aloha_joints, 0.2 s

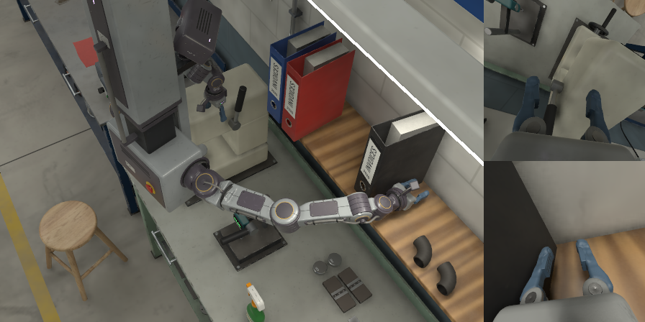R joints 115 76 81 42 34 -21 76, 497 -664 617, 95 -15 -26, -15 -99 -1, 36. L joints 157 7 48 117 31 -47 20, 305 63 515, 0 0 -100, 0 100 0, 72. Torso joints 813. Base. Camera -529 -996 2021, 40 44 -80, 74 -68 0
[2.748, 0.114, 0.835, 2.050, 0.548, -0.821, 0.357, 1.00, 2.002, 1.322, 1.416, 0.736, 0.595, -0.373, 1.330, 0.50, 0.813, 0.000, 0.000, 0.000]

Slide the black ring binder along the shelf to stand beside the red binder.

[2.749, 0.115, 0.834, 2.051, 0.548, -0.821, 0.356, 1.00, 1.992, 1.399, 1.445, 0.959, 0.592, -0.298, 1.377, 0.51, 0.813, 0.000, 0.000, 0.000]
